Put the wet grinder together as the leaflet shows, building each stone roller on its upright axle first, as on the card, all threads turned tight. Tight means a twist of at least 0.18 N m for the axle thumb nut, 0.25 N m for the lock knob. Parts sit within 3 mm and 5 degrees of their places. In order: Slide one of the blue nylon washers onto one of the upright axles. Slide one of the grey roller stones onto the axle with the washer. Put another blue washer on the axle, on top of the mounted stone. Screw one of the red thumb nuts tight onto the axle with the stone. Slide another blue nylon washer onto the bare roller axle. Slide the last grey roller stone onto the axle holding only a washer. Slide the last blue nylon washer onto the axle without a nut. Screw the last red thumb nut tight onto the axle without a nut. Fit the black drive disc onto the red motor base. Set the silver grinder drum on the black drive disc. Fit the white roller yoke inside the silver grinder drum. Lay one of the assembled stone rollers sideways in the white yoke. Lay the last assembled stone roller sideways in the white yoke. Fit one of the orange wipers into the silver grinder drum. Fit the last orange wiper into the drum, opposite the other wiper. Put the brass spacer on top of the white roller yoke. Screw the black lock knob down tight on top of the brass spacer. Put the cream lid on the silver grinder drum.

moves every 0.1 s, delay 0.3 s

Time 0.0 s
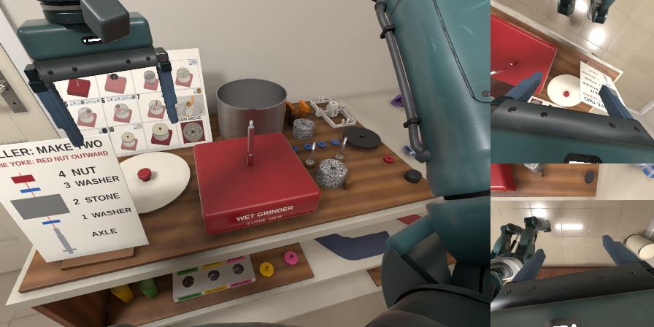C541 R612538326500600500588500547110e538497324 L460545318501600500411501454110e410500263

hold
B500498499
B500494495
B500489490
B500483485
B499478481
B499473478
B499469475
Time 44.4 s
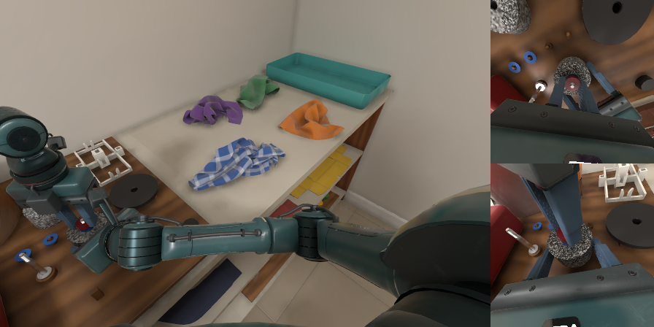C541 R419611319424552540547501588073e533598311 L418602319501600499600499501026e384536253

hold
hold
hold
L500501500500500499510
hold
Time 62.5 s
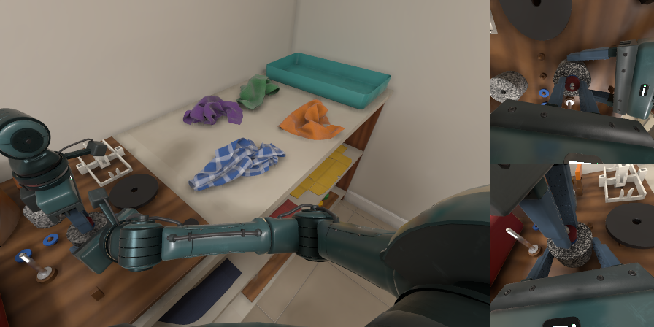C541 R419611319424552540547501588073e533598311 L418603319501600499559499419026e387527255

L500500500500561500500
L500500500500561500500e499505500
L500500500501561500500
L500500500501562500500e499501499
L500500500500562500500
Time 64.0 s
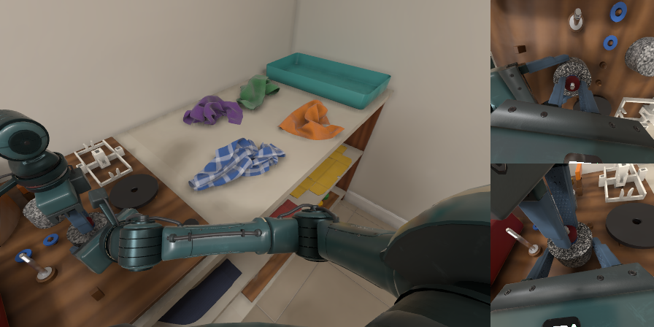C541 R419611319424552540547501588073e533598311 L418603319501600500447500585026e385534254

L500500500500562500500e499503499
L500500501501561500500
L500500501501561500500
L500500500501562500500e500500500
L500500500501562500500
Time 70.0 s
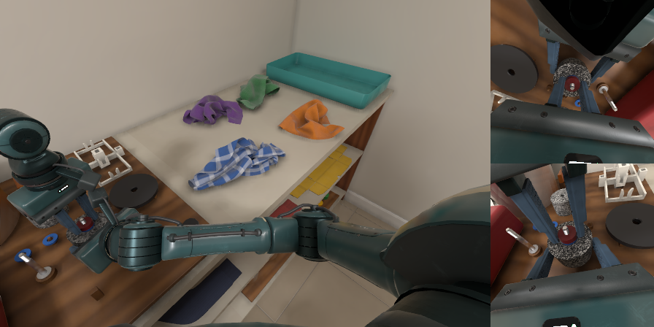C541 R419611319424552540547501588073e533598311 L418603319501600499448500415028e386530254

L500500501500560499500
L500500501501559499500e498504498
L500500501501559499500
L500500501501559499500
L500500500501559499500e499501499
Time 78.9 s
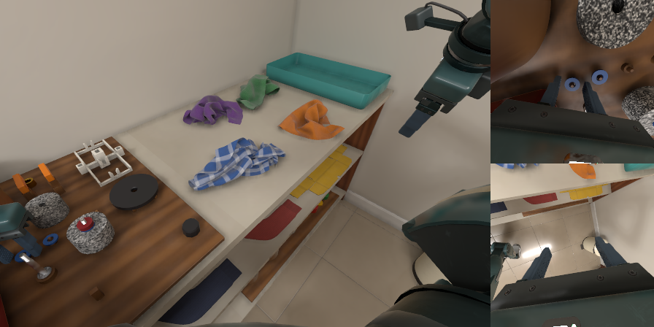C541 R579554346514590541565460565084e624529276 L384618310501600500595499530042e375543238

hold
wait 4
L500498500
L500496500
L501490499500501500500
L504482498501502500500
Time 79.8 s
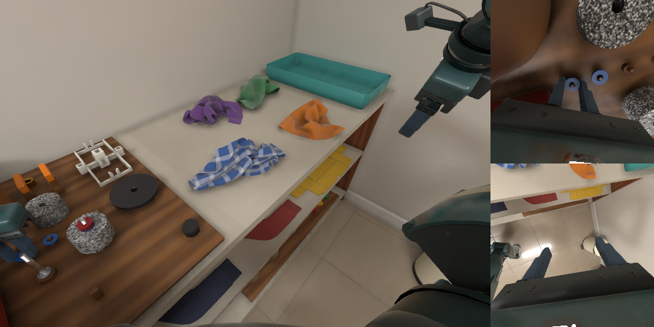C541 R579554346514590541565460565084e624529276 L384618310501600500595499530026e375543238

L508469495501505500500
L513460491501508499500e496481488
L520458485500511499500
L526463479500514500500
L528476477499516500500
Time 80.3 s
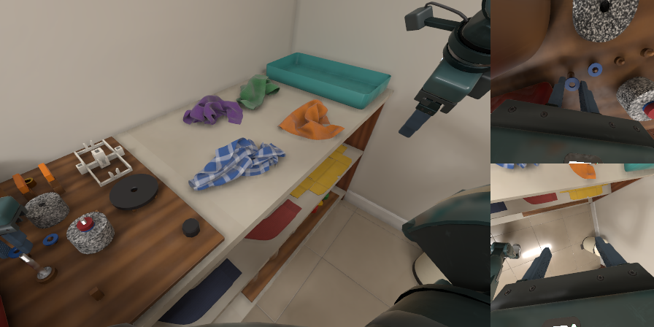C541 R579554346514590541565460565084e624529276 L386610308501600501596499526026e375540236

L526489479499516500500
L519498485499512500500
L511501492499506500500
L504501497499502500500
hold
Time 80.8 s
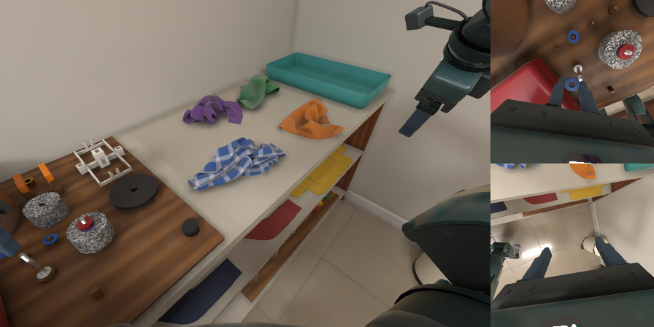C541 R579554346514590541565460565084e624529276 L398595299501600501600499502026e373533228

hold
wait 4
L500502502
L500504505
L501506508
L501508509
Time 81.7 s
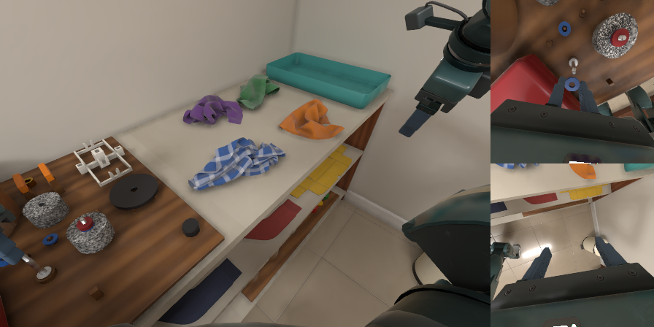C541 R579554346514590541565460565084e624529276 L401595297501600500600499496026e372533228

L500510507
L500511504
L500512502e500501501
L500512501
L500510500
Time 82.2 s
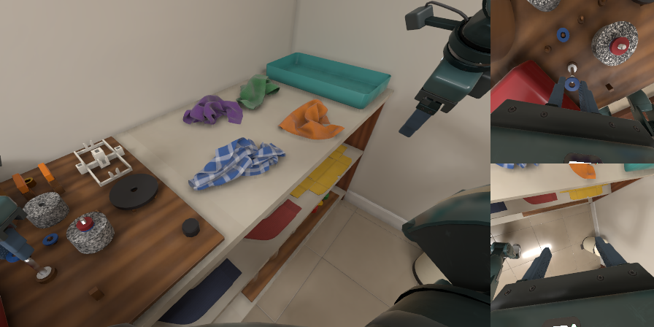C541 R579554346514590541565460565084e624529276 L401598300501600500600499496026e373535231

L500510500
L500507500
L500505500
hold
L500501500
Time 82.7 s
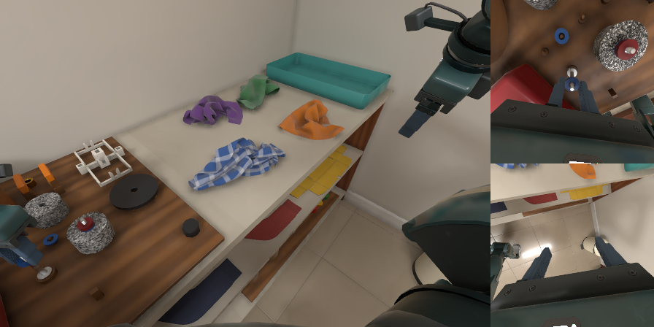C541 R579554346514590541565460565084e624529276 L401604301501600500600499496026e373536232

hold
hold
L500504500
L500509500
L500517500
L500523500
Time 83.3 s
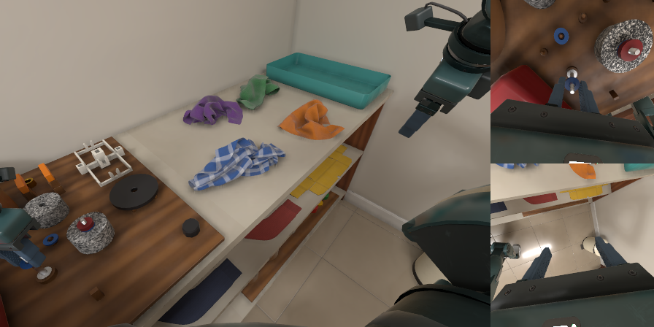C541 R579554346514590541565460565084e624529276 L401606301501600500600499496026e374537233

L500523500
L500518500
L500511500
L500505500
L500502500
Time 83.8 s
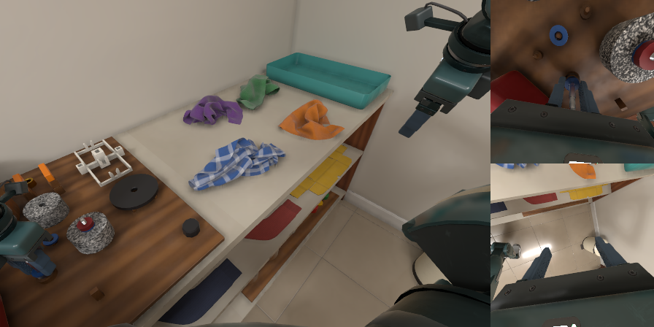C541 R579554346514590541565460565084e624529276 L401615301501600500600499496026e374541234

hold
hold
L500502500500500500513
hold
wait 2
L500498500
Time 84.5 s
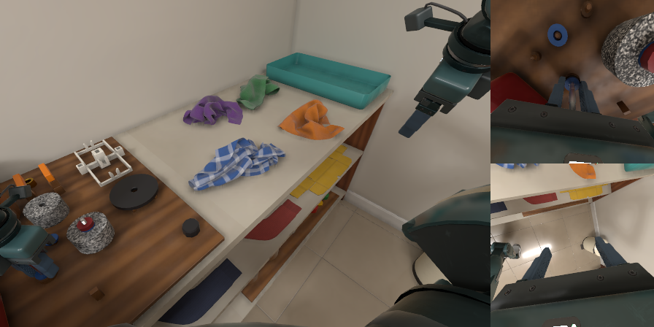C541 R579554346514590541565460565084e624529276 L401617301501600500600499496032e374542234

L500497500
L500494502501498500500
L499490505501494500500
L496486511501486501500e503491505
L491483520502477501500
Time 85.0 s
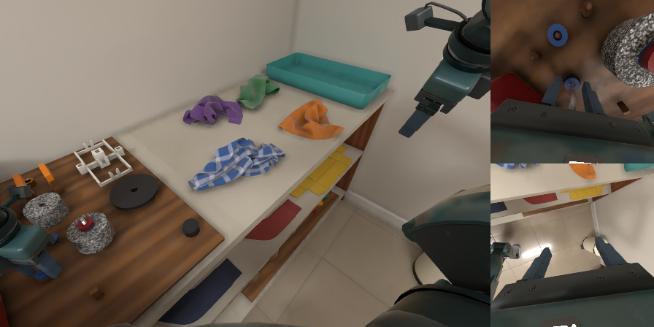C541 R579554346514590541565460565084e624529276 L401617301501600500600499496039e374542234

L486483530504470502540
L480484538506465504540
L476487544508464506540
L473489548509465507536e515495528
L474493545509468506500e517496530
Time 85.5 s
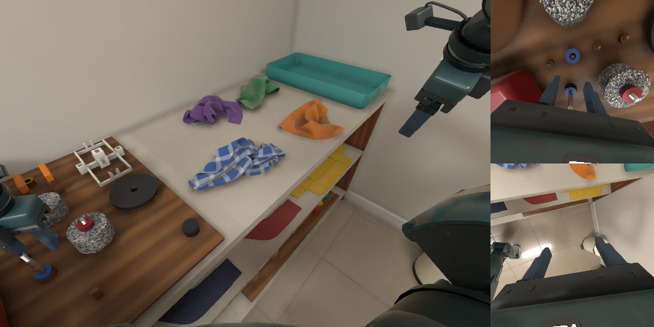C541 R579554346514590541565460565084e624529276 L397609311498600504594501533049e375539238

L477497539508472506500
L484501528507479505500
L491502516504488503500
L495501507502495502500
hold
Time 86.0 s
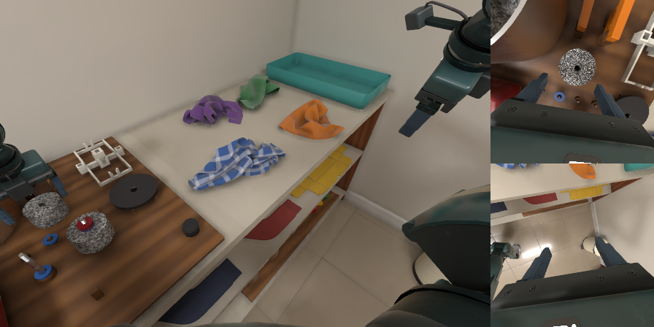C541 R579554346514590541565460565084e624529276 L384605333482598512561501580090e383537252

hold
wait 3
L500502500
L500505500501499499500
L498510501
L497513501
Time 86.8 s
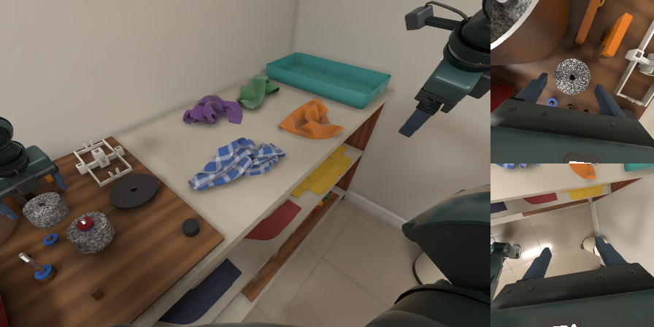C541 R579554346514590541565460565084e624529276 L382605336478597514554500584090e385538255

L497516502
L497517503
L497516503
L497513501
L498508501
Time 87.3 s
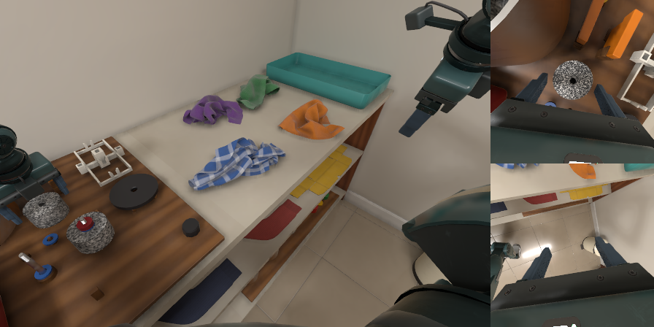C541 R579554346514590541565460565084e624529276 L381611336479597514554499584090e386541256

L499505501
hold
hold
L500500500500500500460
L500500500500500500460
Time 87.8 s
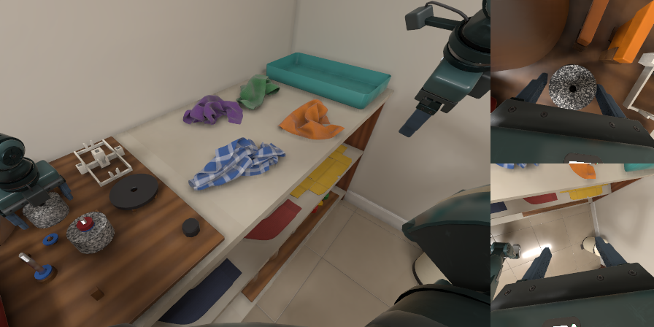C541 R579554346514590541565460565084e624529276 L380617337479597514554499584090e387545257

L500500500500500500460
L500500500500500500460
L500500500500500500460
L500500500500500500490
L500500500500500500490
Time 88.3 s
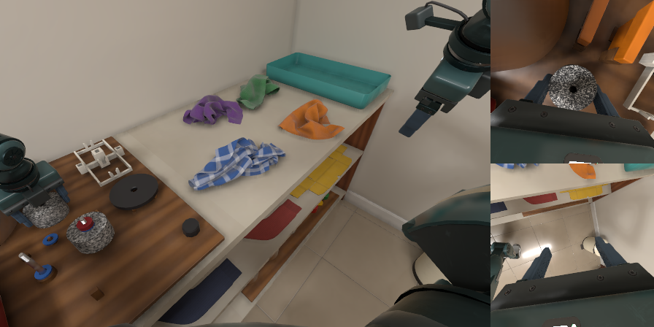C541 R579554346514590541565460565084e624529276 L380617337479597514554499584074e387545257

L500500500500500500490
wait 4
L500498500
L500495499500499500500
L502486495500497500500
L506476490500494500500
L511466480499489500500e491477488
L517460470498484499500e488473481
L521459461498482499500e487475479
L524463455498482500500e487477475
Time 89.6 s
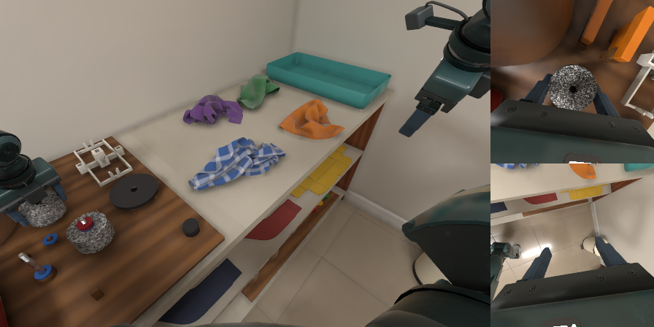C541 R579554346514590541565460565084e624529276 L381612335479597513550500587074e385542255

L526470453498480501500
L526476453499478501500
L523485459500476501500
L519494466501477501500
L512500479502483500500
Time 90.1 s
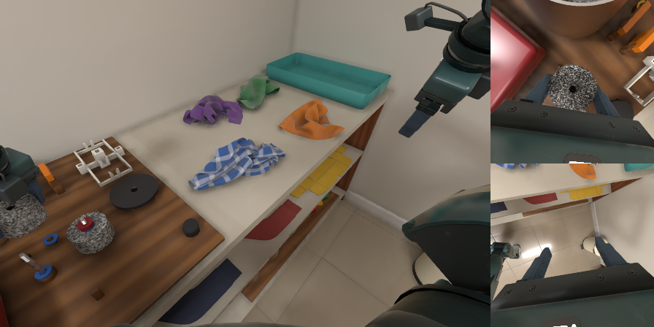C541 R579554346514590541565460565084e624529276 L392594315476597503521502598074e379530244

L507501489501490500500
hold
L501499499500499500500
hold
hold
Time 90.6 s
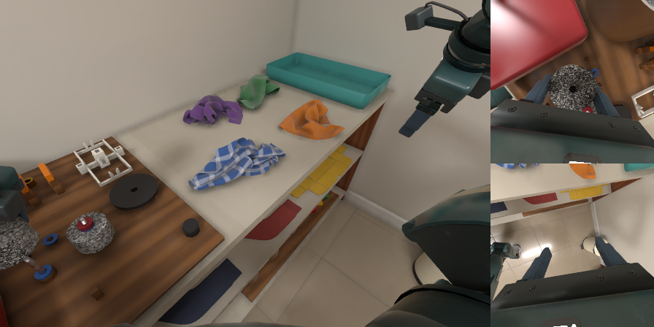C541 R579554346514590541565460565084e624529276 L400591301475597497488500599074e376529238

hold
L501499500
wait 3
L500501500
L501504500
L501508500e500501501
L501511500501500500500e501501502
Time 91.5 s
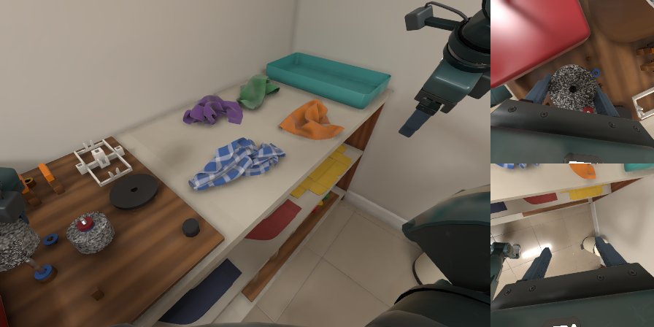C541 R579554346514590541565460565084e624529276 L401591300476597497487500599074e377529238

L500512500
L500511500
L500510500
L501510500
L501507500
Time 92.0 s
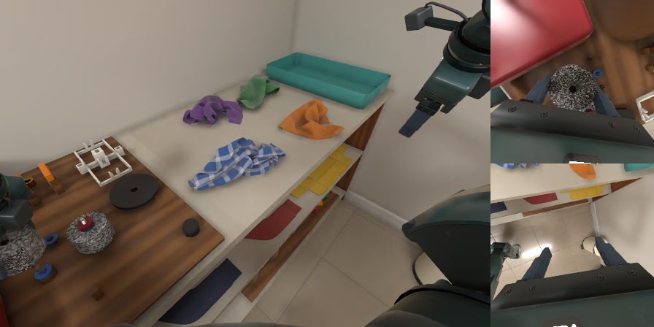C541 R579554346514590541565460565084e624529276 L401596300475597497487499599074e376530238

L501504500
L500501500
hold
hold
L500502500
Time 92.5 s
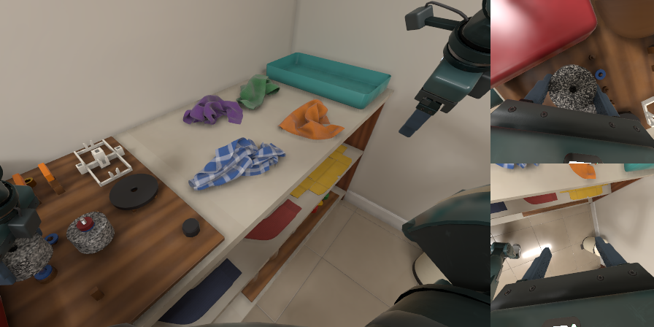C541 R579554346514590541565460565084e624529276 L401601300476597498487499599074e376533239

L500507500
L500515499
L500520500
L501519500
L501514500
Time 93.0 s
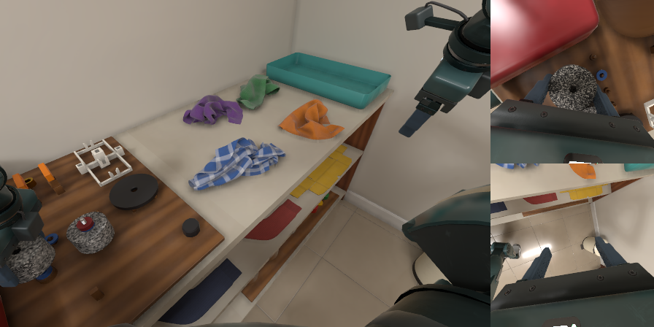C541 R579554346514590541565460565084e624529276 L401604301476597498487499599074e376534239

L501508500
L500503500
hold
hold
L500501499500500500512
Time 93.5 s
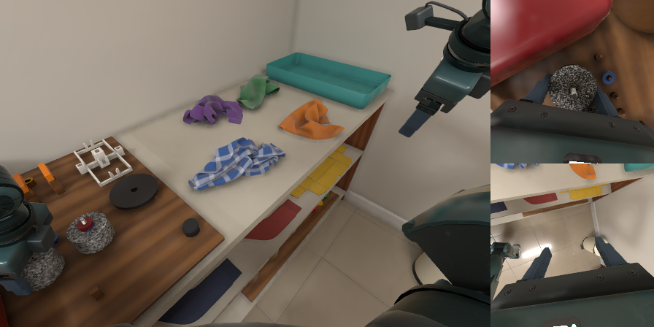C541 R579554346514590541565460565084e624529276 L401612300475597498487499599074e377538240

hold
hold
hold
L500499500
L500497500
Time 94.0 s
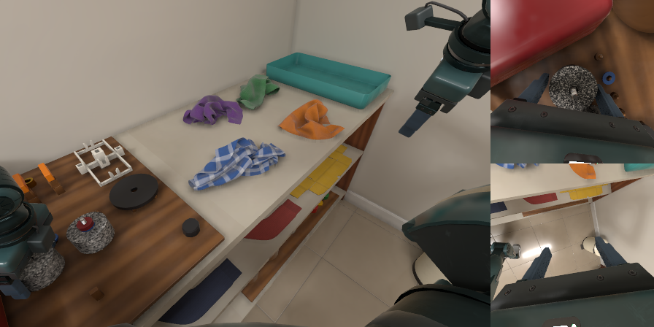C541 R579554346514590541565460565084e624529276 L401612300475597498487499599086e377538240

L500492500
L500485500
L500478501500499500500
L500472501500498500500e501485499
L500473501501493499500e500485497
L500478503503485497500
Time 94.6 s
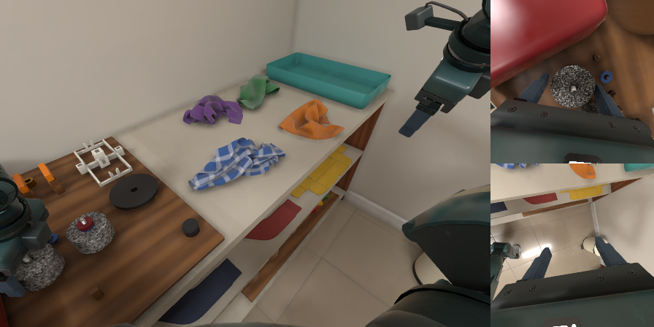C541 R579554346514590541565460565084e624529276 L401608300475597498487499599086e376537240

L499485506505475495500
L499492510507466494500
L499498513508461493460
L498501515507458493460e501503503
L496503517506457492463e502502505
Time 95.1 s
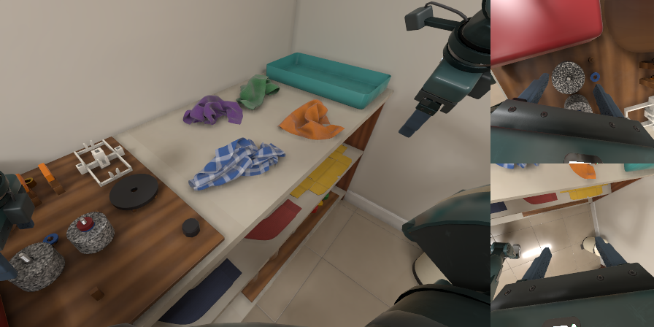C541 R579554346514590541565460565084e624529276 L400597302481598497460495592086e376532239

L495505519505457492500
L492511520504459493500
L489519520503463494500
L488526519502473496500
L489530515501485498500
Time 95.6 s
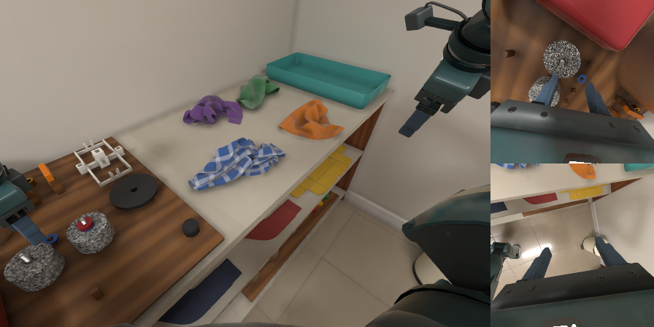C541 R579554346514590541565460565084e624529276 L398598311496600499407497537048e377534241

L491527509500494500500
L495518504499499501500
L498508501
hold
hold
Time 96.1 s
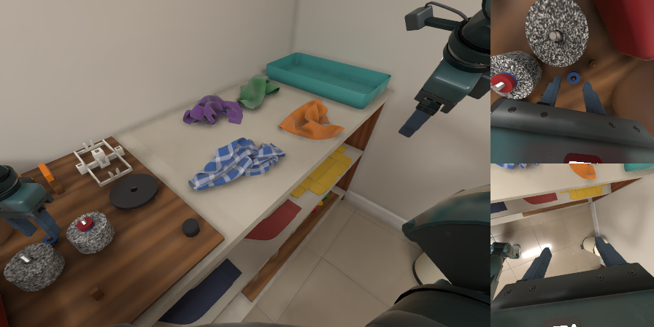C541 R579554346514590541565460565084e624529276 L393611318501600500400501503042e379542246

L500500500
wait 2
L500503500501501500500
L500507500
L499510500e501501502
L499511500
L500509500
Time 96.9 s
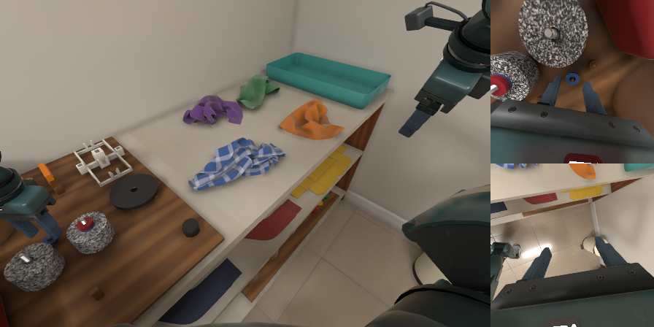C541 R579554346514590541565460565084e624529276 L393613319500600500400500504042e380543246

L500506499
L500502500
L500501500
L500500500500500500460
L500500500500500500460
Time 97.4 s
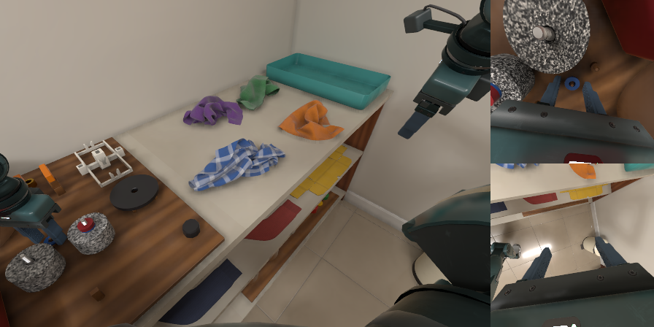C541 R579555346514590541565460565084e624529275 L392618319500600500400500505042e380545247

L500500500500500500460
hold
hold
hold
hold
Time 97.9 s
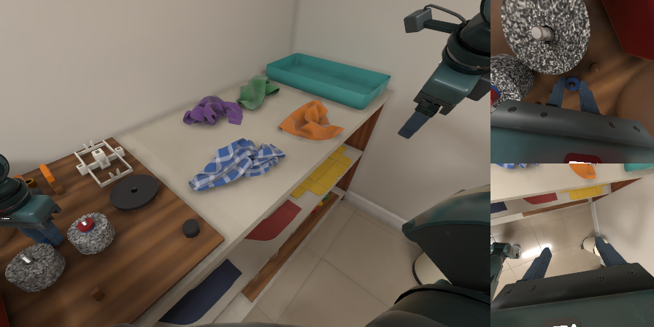C541 R579555346514590541565460565084e624529275 L392619318500600500400500505026e380545247

hold
L500499500
L500496500
L500490500500499500500
L501482499500497500500
L502472495501494500500
L504465491501490500500
L508463483500487500500
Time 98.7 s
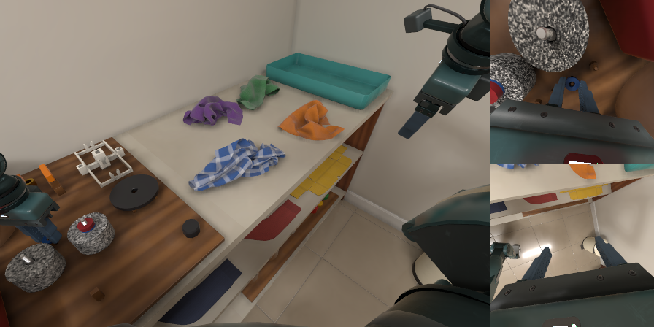C541 R579555346514590541565460565084e624529275 L392616318500600500400500504026e380544247

L511466477499485500500e492482481
L513475474499485499500e493485482
L513484475499486499500
L510492482499490499500
L505498490499495500500
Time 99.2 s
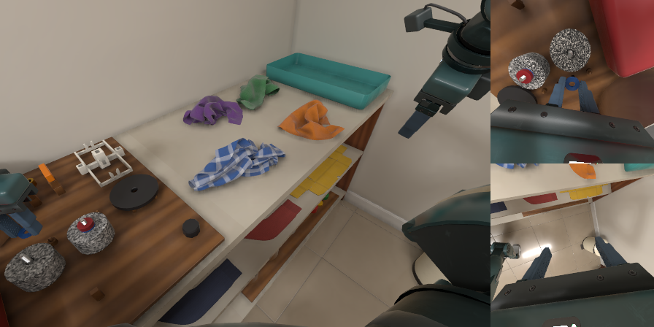C541 R579554346514590541565460565084e624528275 L396598311500600501402500483026e376536240

hold
hold
L500500500
hold
hold
hold
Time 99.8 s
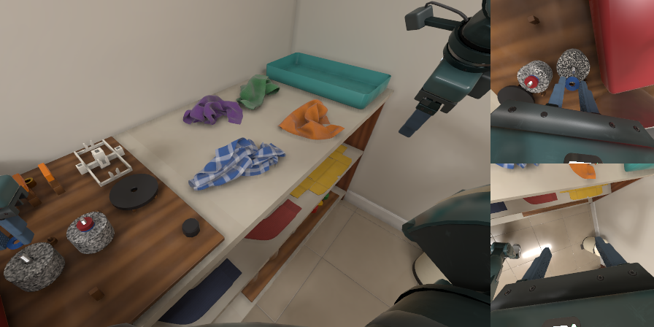C541 R579554346514590541565460565084e624529276 L400595304501600500404501471026e374533234

hold
L501501498
L502503495
L503506493
L503508492500500499500
L502510493
L501512496
L501512499
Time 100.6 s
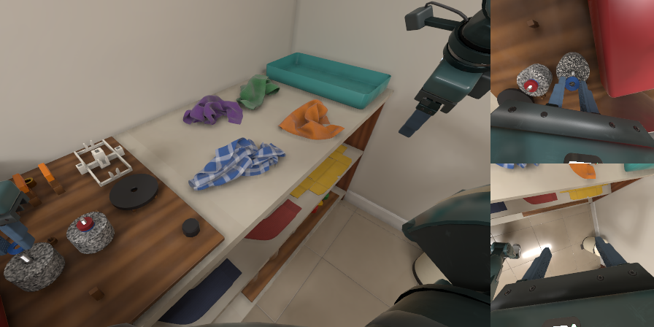C541 R579554346514590541565460565084e624529276 L401596302501600500404501471026e374534233

L501512500
L500511500
L500510500
L500506500
L500503500
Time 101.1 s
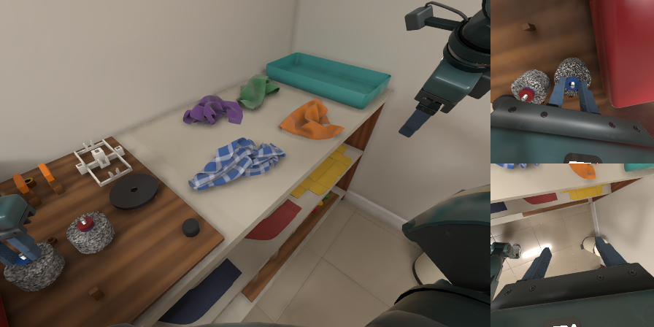C541 R579554346514590541565460565084e624529276 L401602300501600500404501471026e373537232

L500501500
L500501500
hold
hold
L500501500500500500514
hold
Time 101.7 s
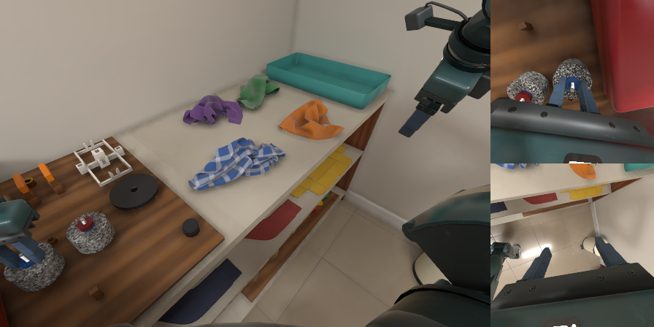C541 R579554346514590541565460565084e624529276 L401605301501600500404501471026e373538232

hold
L500500500
L500499500
L500497500
L498491500
L495483499501499499500
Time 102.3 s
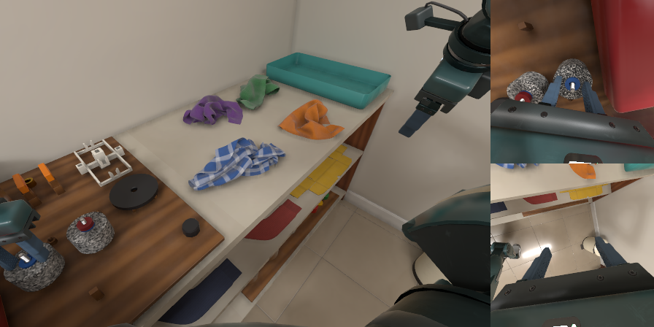C541 R579554346514590541565460565084e624529276 L401605300501600500404501471040e373538232

L486476496502496497500e496489484
L473472493503494496500
L458476489503491497500
L447485485503489498500
L441494482502487500500
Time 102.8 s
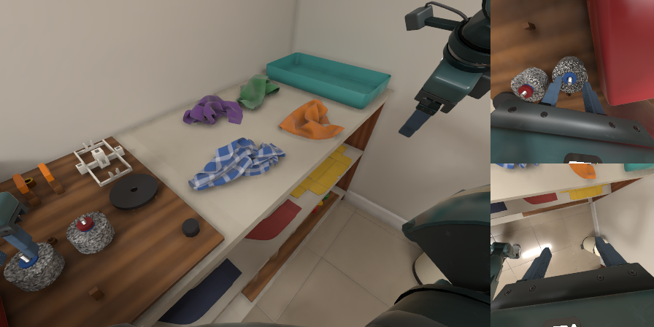C541 R579554346514590541565460565084e624529276 L399598300503600502405503468040e372535229

L439500480501486500500
L439503479501486501500e498503477
Re500500501 L439507478501485501500e500502480
L441512477501484501500e500503483
L444518475500482501500e500506487
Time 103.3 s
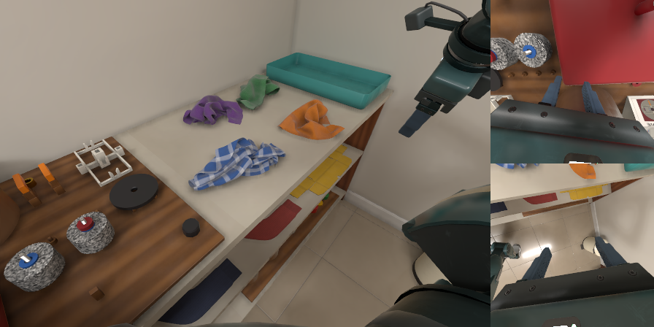C541 R579554346514590541565460565084e624529276 L372591292505600507414508450040e370536213

L449524475499478501503
L454532473497473500500
L464535476496471500500
L475534482495470500500
L486527488495475499500
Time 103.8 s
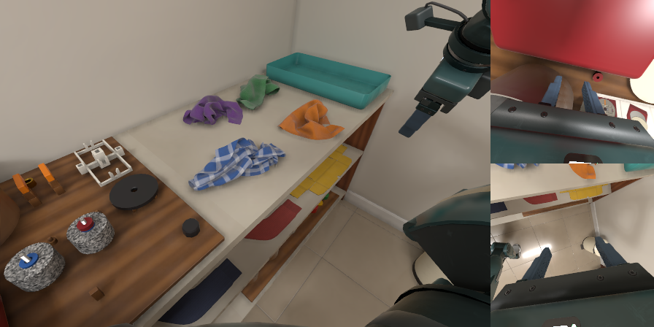C541 R579554346514590541565460565084e624529276 L342599279501600509434507425041e370538205

L494517494497484499500
L498507498499493500500
hold
L500500500
L500500500500500500500
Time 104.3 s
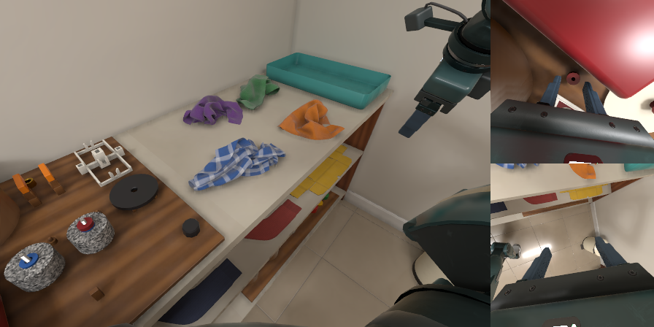C541 R579554346514590541565460565084e624529276 L330614270501600501474501403043e370543208

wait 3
L501503500
L501506499
L501510499499500500500
L500511499
L500510500
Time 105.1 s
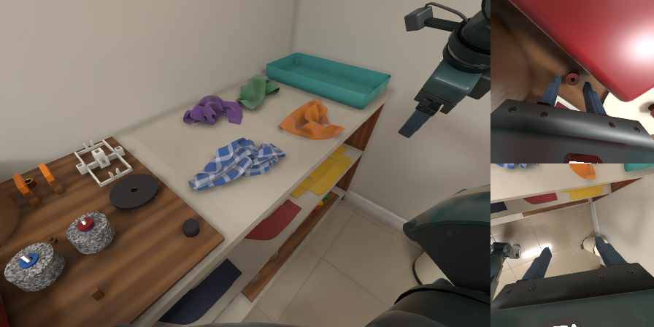C541 R579554346514590541565460565084e624529276 L330615270500600501476501403043e369543208

L500506500
hold
hold
L500500500500500500460
L500500500500500500460
